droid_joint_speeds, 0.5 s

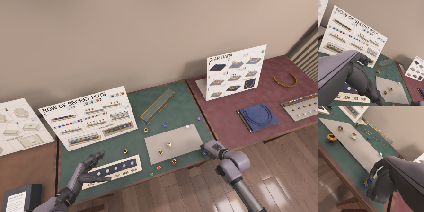R joints -28 19 110 25 -45 -12, 316 -332 22, 0 0 -100, 97 26 0, 1, tips 15 34 109, 22 55 110, 5 45 63, -12 43 56, -28 40 51. L joints -26 23 135 51 -51 51, 369 170 237, 9 -90 -43, -95 -20 22, 96, tips 15 12 123, 26 -105 124, 5 -106 125, -16 -106 122, -40 -102 103. Torso joints 581. Base. Head -17 60. Camera 223 -20 877, 47 -15 -87, -30 -96 0

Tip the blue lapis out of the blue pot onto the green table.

[0.00, 0.00, 0.00, 0.00, 0.00, 0.00, 0.87, 0.000, -0.014, 0.000, 0.002, 0.018, 0.000, 0.000, -0.001, 0.014, 0.000, -0.003, 0.012, -0.001, -0.001, 0.010, 0.00, 0.00, 0.00, 0.00, 0.00, 0.00, 0.00, 0.000, 0.000, 0.000, 0.000, 0.000, 0.000, 0.000, 0.000, 0.000, 0.000, 0.000, 0.000, 0.000, 0.000, 0.000, 0.000, 0.000, 0.000, 0.000, 0.00, 0.00]
